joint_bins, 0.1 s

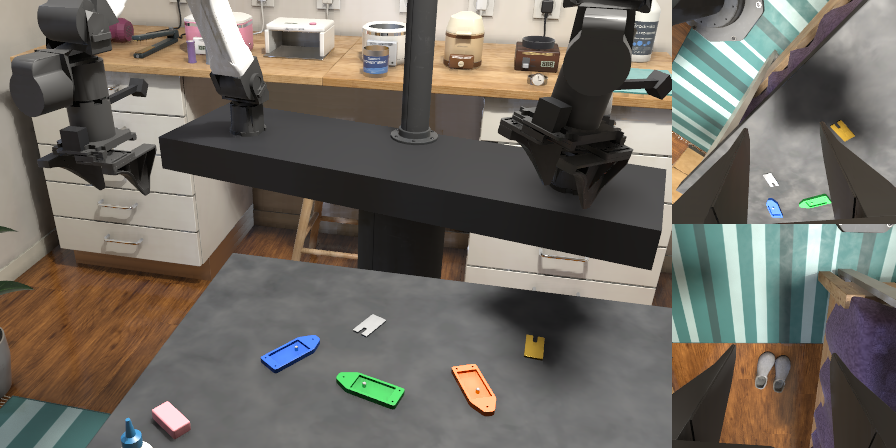R joints -1 26 94 59 88 -8, 401 -303 61, 2 3 -100, -13 99 3, 75. L joints -4 5 101 73 80 -34, 322 314 145, 3 -17 -99, 50 85 -13, 56. Camera 1076 369 464, -80 -38 -46, -43 90 0

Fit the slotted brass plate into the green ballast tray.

128 128 128 128 128 128 255 125 141 123 122 120 99 190
